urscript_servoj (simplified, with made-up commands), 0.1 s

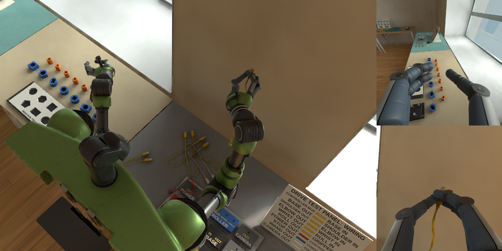R joints -4 42 129 50 -94 61, 648 -60 819, 94 31 11, 25 -88 40, 0, tips 0 -11 145, 12 -3 143, -12 11 146. L joints 39 7 127 1 -62 100, 466 639 501, 15 92 -35, 98 -19 -8, 24, tips 0 21 145, 12 -19 146, -12 -20 147. Torso joints 830. Base. Camera -120 -361 1762, 42 30 -86, 64 -77 4
right: servoj([-0.0752, 0.7341, 2.2461, 0.8693, -1.6379, 1.0567])
right: rq_move(255)
right: set_thumb([0.000, -0.011, 0.145])
right: set_index([0.012, -0.003, 0.143])
right: set_middle([-0.012, 0.011, 0.146])
left: servoj([0.6773, 0.1260, 2.2088, 0.0147, -1.0862, 1.7393])
left: rq_move(206)
left: set_thumb([0.000, 0.021, 0.145])
left: set_index([0.012, -0.019, 0.146])
left: set_middle([-0.012, -0.020, 0.147])
set_torso([0.830])
set_base([0.000, 0.000, 0.0000])

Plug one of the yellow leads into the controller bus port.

right: servoj([-0.0751, 0.7351, 2.2459, 0.8694, -1.6384, 1.0573])
right: set_thumb([0.000, -0.002, 0.142])
right: set_index([0.012, -0.004, 0.142])
right: set_middle([-0.012, -0.003, 0.140])
left: servoj([0.6773, 0.1264, 2.2091, 0.0146, -1.0870, 1.7393])
